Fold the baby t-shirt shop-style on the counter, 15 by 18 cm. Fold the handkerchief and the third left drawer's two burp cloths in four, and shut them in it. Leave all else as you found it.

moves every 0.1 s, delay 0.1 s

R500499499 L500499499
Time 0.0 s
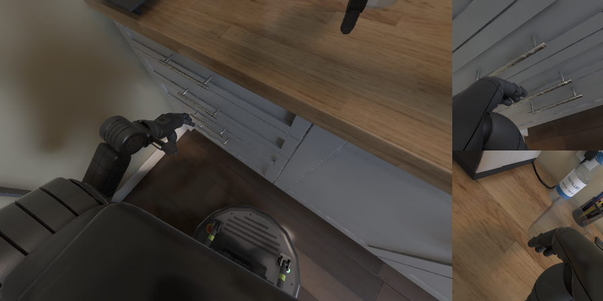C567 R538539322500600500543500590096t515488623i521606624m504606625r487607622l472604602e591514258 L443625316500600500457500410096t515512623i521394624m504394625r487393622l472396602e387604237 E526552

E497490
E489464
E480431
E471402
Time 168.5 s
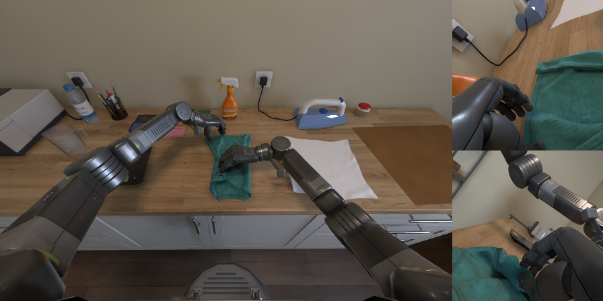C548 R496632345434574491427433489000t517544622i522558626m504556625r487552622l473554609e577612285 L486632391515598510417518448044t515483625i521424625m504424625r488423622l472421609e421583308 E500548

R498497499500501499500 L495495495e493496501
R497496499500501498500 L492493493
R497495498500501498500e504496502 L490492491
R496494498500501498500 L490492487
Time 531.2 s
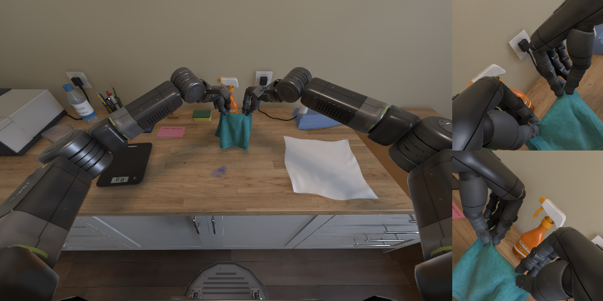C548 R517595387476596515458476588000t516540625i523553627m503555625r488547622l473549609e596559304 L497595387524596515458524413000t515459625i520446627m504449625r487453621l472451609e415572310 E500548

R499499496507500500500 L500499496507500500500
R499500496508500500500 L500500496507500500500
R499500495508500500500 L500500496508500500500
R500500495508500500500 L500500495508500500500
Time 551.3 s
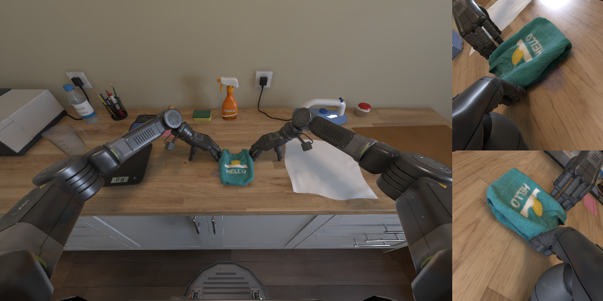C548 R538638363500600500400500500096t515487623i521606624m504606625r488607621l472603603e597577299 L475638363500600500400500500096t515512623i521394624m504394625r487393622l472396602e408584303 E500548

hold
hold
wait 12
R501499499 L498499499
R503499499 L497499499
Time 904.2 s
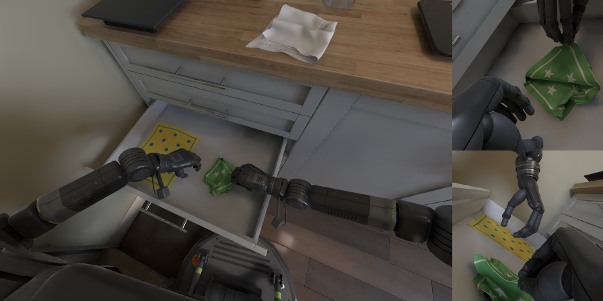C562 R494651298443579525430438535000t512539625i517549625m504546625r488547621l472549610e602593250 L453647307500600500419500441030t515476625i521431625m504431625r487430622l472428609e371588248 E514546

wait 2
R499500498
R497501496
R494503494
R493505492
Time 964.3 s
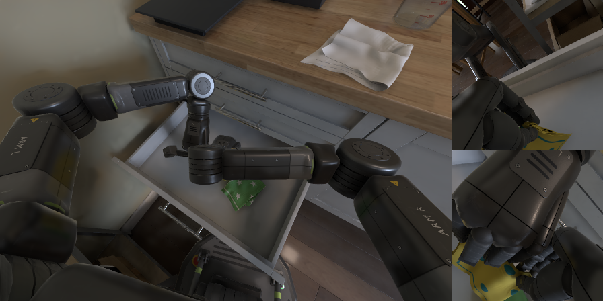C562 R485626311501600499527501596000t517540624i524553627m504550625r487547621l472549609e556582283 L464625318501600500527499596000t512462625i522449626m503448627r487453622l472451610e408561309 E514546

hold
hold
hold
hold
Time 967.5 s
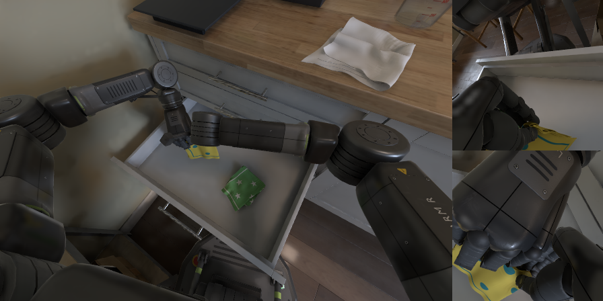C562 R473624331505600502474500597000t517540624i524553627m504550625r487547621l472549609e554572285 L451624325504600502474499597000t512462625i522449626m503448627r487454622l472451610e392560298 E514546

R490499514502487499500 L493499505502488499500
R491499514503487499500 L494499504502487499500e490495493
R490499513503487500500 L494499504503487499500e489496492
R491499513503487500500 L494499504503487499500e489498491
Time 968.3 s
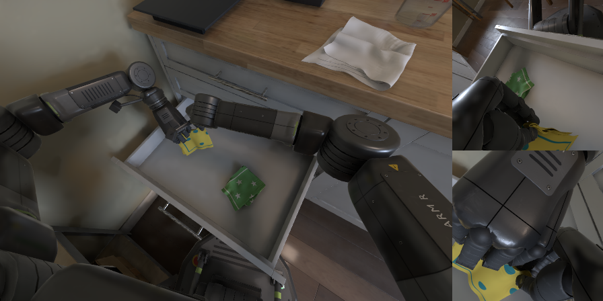C562 R465625342506599510444495583000t517540624i524553627m504550625r487547621l472549609e549570286 L446625330506599510444495583000t513462625i522449626m503448627r487454622l472451610e384558291 E514546

R489500513504487500500 L496500506504487500500
R489500514504487500500 L495500507504487500500
R489502514504487501500 L496501507504487500500
R489503513505487501500 L496502507505487500500
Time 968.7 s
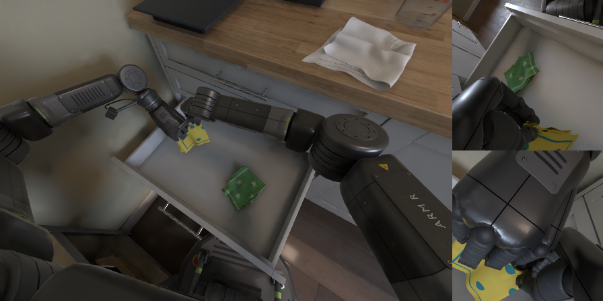C562 R460625349504599516428491569000t517541624i524553627m504550625r487547621l472549609e543569285 L444625333504599516428491569000t513462625i522449626m503448627r487454622l472451610e380558287 E514546

R490504513505488501500 L496504507505488501500
R491504512505489501500 L496505506505489501500
R493504509504491502500 L497504504504491501500
R495503506503494502500 L498502503503494501500
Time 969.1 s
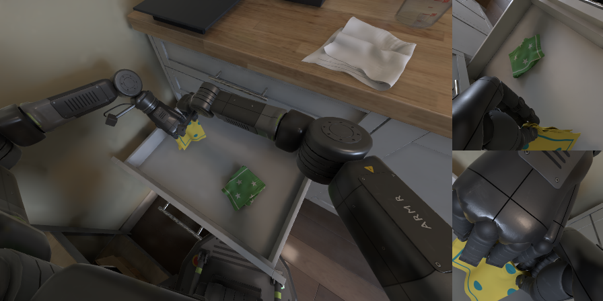C562 R456627355499597523418486556000t517541624i524553627m504550625r487547621l472549609e537571284 L442628336499597523418486556000t513462625i522449626m503448627r487453622l472451610e378558284 E514546

R498500503502497501500
R500499500
hold
hold
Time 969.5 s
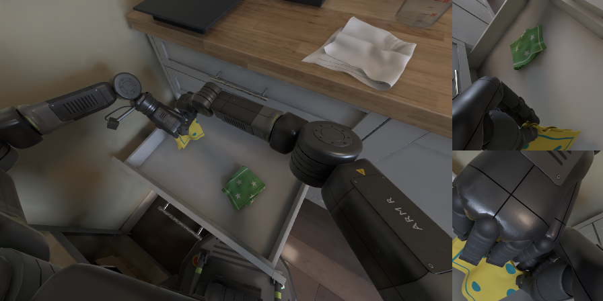C562 R454628357497597525416484552000t517541624i524553627m504550625r487547621l472549609e536571284 L442628337498597524416485552000t513462625i522449626m503448627r487453622l472451610e377558284 E514546

L501498499500499500500
hold
hold
hold
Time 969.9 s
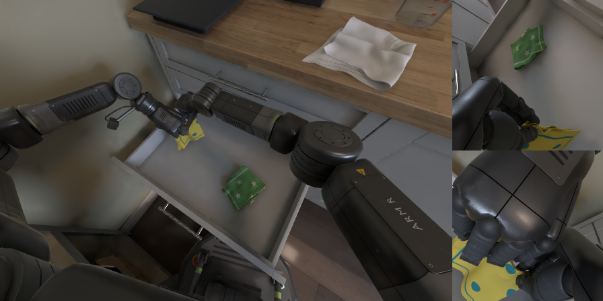C562 R454628357497597525416484552000t517541624i524553627m504550625r487547621l472549609e536571284 L442628337498597524416485552000t513462625i522449626m503448627r487453622l472451610e377558284 E514546

R501498498
L500499499
hold
R501499499500499500500
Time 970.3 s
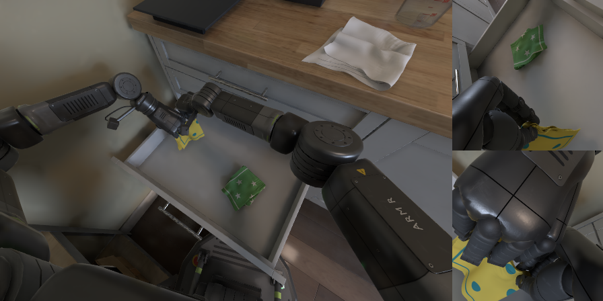C562 R454628356497597525416484552000t517541624i524553627m504550625r487547621l472549609e536571284 L442628337498597524416485552000t513462625i522449626m503448627r487453622l472451610e377558284 E514546

hold
hold
hold
hold
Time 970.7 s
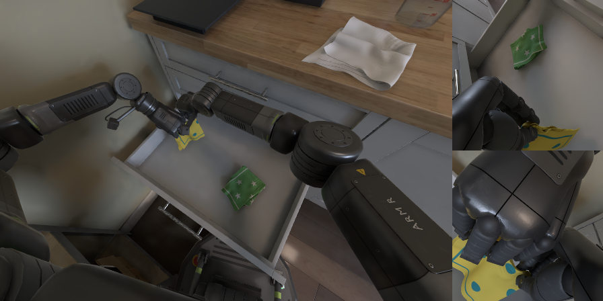C562 R454628356497597524416484552000t517541624i524553627m504550625r487547621l472549609e536571284 L442628337498597524416485552000t513462625i522449626m503448627r487453622l472451610e377558284 E514546

hold
hold
hold
hold
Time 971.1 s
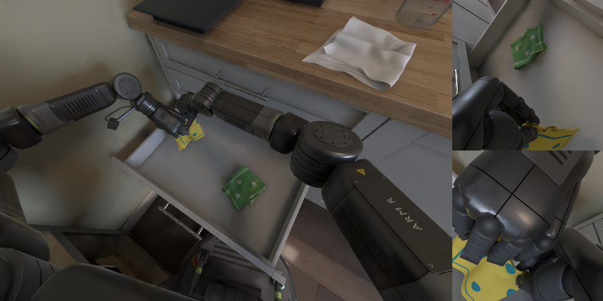C562 R454628356497597524416484552000t517541624i524553627m504550625r487547621l472549609e536571284 L442628337498597524416485552000t513462625i522449626m503448627r487453622l472451610e377558284 E514546

R501498498
Re496508496
Re495515493
Re493518492
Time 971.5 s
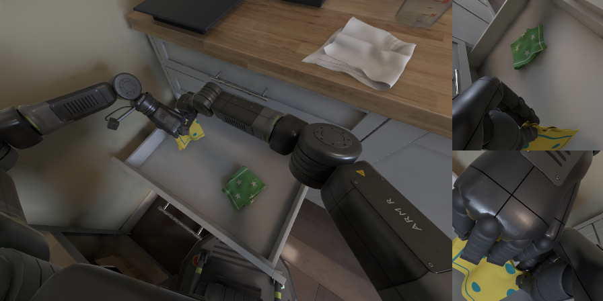C562 R454628357497597524416484552000t517541624i524553627m504550625r487547621l472549609e536574283 L442628338498597524416485552000t513462625i522449626m503448627r487453622l472451610e378558284 E514546

Re492518492
Re491516491
Re490515491
hold
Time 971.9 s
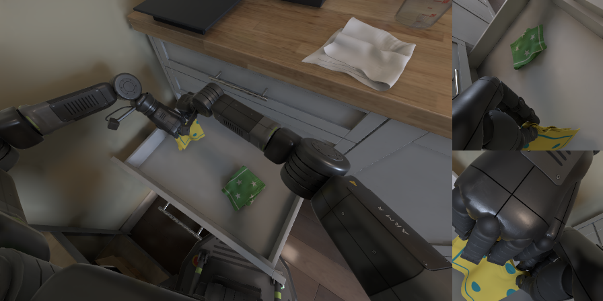C562 R455628356497597524416484552000t517541624i524553627m504550625r487547621l472549609e534580280 L442629337498597524416485552000t513462625i522449626m503448627r487453622l472451610e378558284 E514546

hold
hold
hold
hold
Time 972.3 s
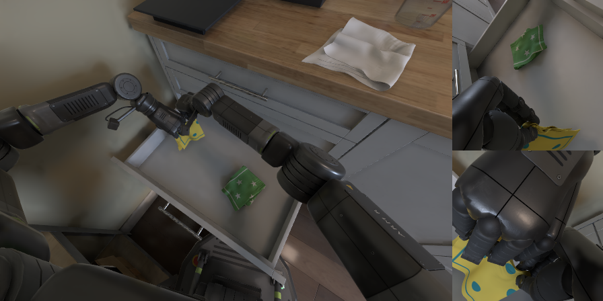C562 R454628356497597524416484552000t517541624i524553627m504550625r487547621l472549609e533582279 L442628337498597524416485552000t513462625i522449626m503448627r487453622l472451610e378558284 E514546

hold
R500502500501500501500 L500501500501500502500
R500506501501500503500 L499505501501500504500
R500511501500500505500 L500509501500500506500
R500512501500499507500e500504498 L500512500500499507500
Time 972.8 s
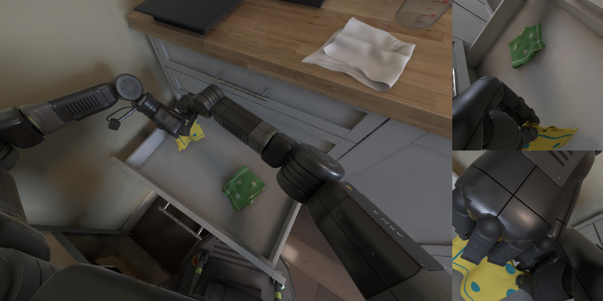C562 R454630357495597525416482552000t517541624i524553627m504550625r487547621l472549609e533583278 L441630338494597525416482552000t513462625i522449626m503448627r487453622l472451610e379558285 E514546

R502513499501499507500e503505499 L501512499501499507500
R505511498501500505500e507506498 L503511498502499506500
R508510494501500505500e514508499 L508510494501499505500e506500507
R512509491501499504500e521508500 L512509491501499504500
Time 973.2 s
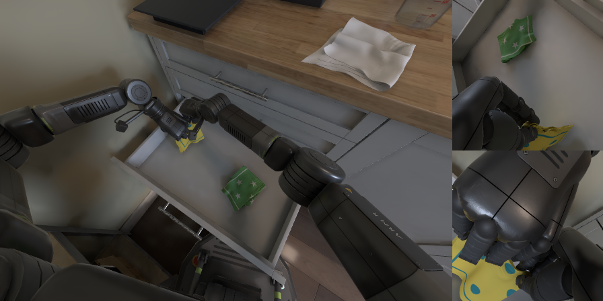C562 R454635357487596526418475551000t517541624i524553627m504550625r487547621l472549609e536586278 L442635338485596526418474551000t513462625i522449626m503448627r487454622l472451610e381559288 E514546

R516508489501499504500e527506500 L515507490501500503500
R517507488501499503500e528505500 L517507488501500503500
R517507488501500503500e526503500 L517507488502500502500
R516507489501500502500e524501500 L515508489502499502500
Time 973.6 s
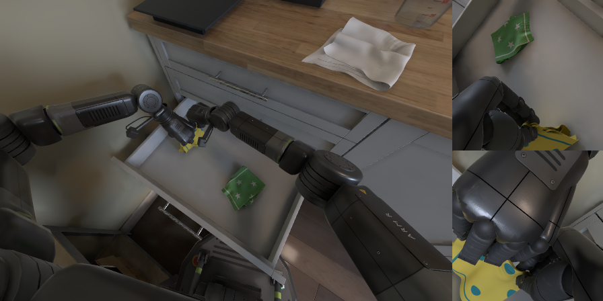C562 R460639353482595527419470550000t517541624i524553627m504550625r487547621l472549609e548588277 L447639334481594527419470550000t513462625i522449626m503448627r487454622l472451610e383560290 E514546

R515507489502499502500e521500500 L514507490501499502500
R514508489e519503497 L514508490501499502500
R515507490501500502500e517506495 L515507490501500502500
R514507490501500502500 L514507490
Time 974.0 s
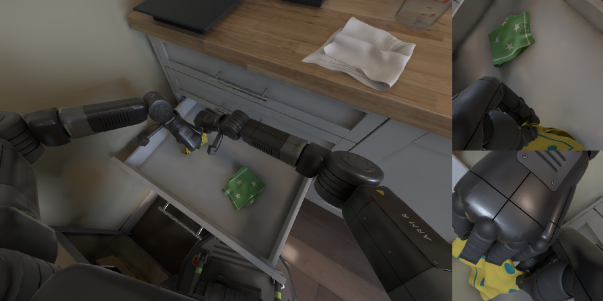C562 R466643349479594529419467549000t517541624i524553627m504550625r487547621l472549609e556590276 L453643330478593528419466549000t513462625i522449626m503448627r487454622l472451610e386562292 E514546

R513506490 L513505491501500501500
R512505491501499501500 L512505491502500501500
R510503493 L509504492
R507503495 L506502495
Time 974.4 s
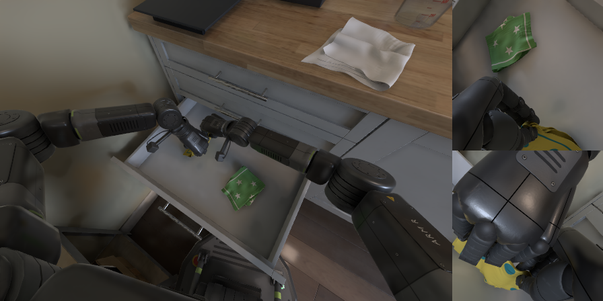C562 R471645346477593530420465548000t517541624i524553627m504550625r487547621l472549609e562592274 L458646327477593530420464548000t513462625i522449626m503448627r487454622l472451610e388564294 E514546

R504501497 L504500497
hold
hold
L500499499
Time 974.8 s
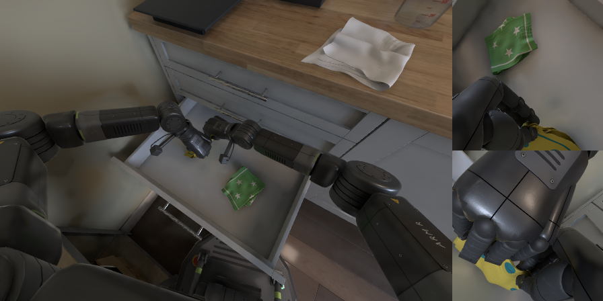C562 R472646345477593530419465548000t517541624i524553627m504550625r487547621l472549609e563593273 L459646326477593530420464548000t513462625i522449626m503448627r487454622l472451610e389564294 E514546

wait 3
R500498499
hold
hold
R502500498500500501500 L503500497500499501500
R505503496 L505502496
R508506493500500501500 L509505493
R510508492501500501500 L510507493
